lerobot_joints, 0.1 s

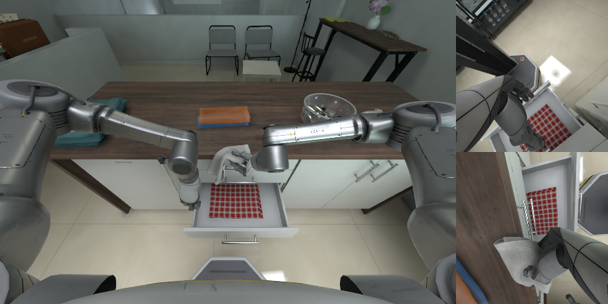R joints 72 52 -86 120 -139 47 58, 558 -31 864, 70 68 -22, -16 -16 -98, 4, tips 16 37 135, 25 57 136, 3 56 137, -11 53 132. L joints 81 50 -98 120 -100 66 82, 427 139 814, 56 -5 -83, 82 -9 56, 84, tips 11 -1 134, 25 -101 135, 7 -101 135, -12 -101 131. Torso joints 684. Base. Head 0 49. Camera 134 0 1380, 66 0 -75, 0 -100 0
{"right_j1.pos": 72.5, "right_j2.pos": 52.0, "right_j3.pos": -86.5, "right_j4.pos": 119.7, "right_j5.pos": -138.7, "right_j6.pos": 46.9, "right_j7.pos": 57.6, "right_grip.pos": 3, "right_thumb_x.pos": 16.2, "right_thumb_y.pos": 36.6, "right_thumb_z.pos": 135.0, "right_index_x.pos": 24.5, "right_index_y.pos": 56.8, "right_index_z.pos": 136.1, "right_middle_x.pos": 2.7, "right_middle_y.pos": 56.0, "right_middle_z.pos": 136.8, "right_ring_x.pos": -11.1, "right_ring_y.pos": 52.5, "right_ring_z.pos": 131.7, "left_j1.pos": 80.8, "left_j2.pos": 49.8, "left_j3.pos": -98.3, "left_j4.pos": 120.3, "left_j5.pos": -100.2, "left_j6.pos": 66.2, "left_j7.pos": 82.0, "left_grip.pos": 81, "left_thumb_x.pos": 10.5, "left_thumb_y.pos": -1.0, "left_thumb_z.pos": 133.6, "left_index_x.pos": 24.7, "left_index_y.pos": -100.8, "left_index_z.pos": 135.1, "left_middle_x.pos": 6.5, "left_middle_y.pos": -100.7, "left_middle_z.pos": 134.9, "left_ring_x.pos": -11.8, "left_ring_y.pos": -101.4, "left_ring_z.pos": 131.5, "t1.pos": 683.8, "forward.pos": 0.0, "left.pos": 0.0, "turn_left.pos": 0.0, "pan.pos": 0.0, "tilt.pos": 48.7}

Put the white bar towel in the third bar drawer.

{"right_j1.pos": 72.5, "right_j2.pos": 52.0, "right_j3.pos": -86.4, "right_j4.pos": 119.7, "right_j5.pos": -138.6, "right_j6.pos": 46.9, "right_j7.pos": 57.6, "right_grip.pos": 0, "right_thumb_x.pos": 22.5, "right_thumb_y.pos": 81.7, "right_thumb_z.pos": 111.8, "right_index_x.pos": 19.6, "right_index_y.pos": 31.8, "right_index_z.pos": 123.2, "right_middle_x.pos": 5.7, "right_middle_y.pos": 40.0, "right_middle_z.pos": 128.0, "right_ring_x.pos": -11.0, "right_ring_y.pos": 50.9, "right_ring_z.pos": 131.0, "left_j1.pos": 78.3, "left_j2.pos": 51.2, "left_j3.pos": -96.6, "left_j4.pos": 121.6, "left_j5.pos": -104.4, "left_j6.pos": 62.9, "left_j7.pos": 90.0, "left_grip.pos": 80, "left_thumb_x.pos": 10.6, "left_thumb_y.pos": -1.7, "left_thumb_z.pos": 133.6, "left_index_x.pos": 24.7, "left_index_y.pos": -100.2, "left_index_z.pos": 135.0, "left_middle_x.pos": 6.5, "left_middle_y.pos": -100.5, "left_middle_z.pos": 134.9, "left_ring_x.pos": -11.8, "left_ring_y.pos": -100.9, "left_ring_z.pos": 131.4, "t1.pos": 683.7, "forward.pos": -0.1, "left.pos": 0.0, "turn_left.pos": 0.0, "pan.pos": 0.1, "tilt.pos": 48.6}
